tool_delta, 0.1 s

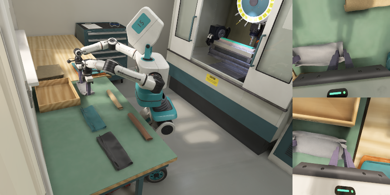R -506 823 1574, 4 100 -7, -50 8 86, 19. L -395 823 1387, -4 100 6, 50 7 -86, 20. Base. Camera 837, 4 51 86, 100 -8 0

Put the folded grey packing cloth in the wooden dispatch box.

R500497501500500500497 L501496501501500500497 B500500500
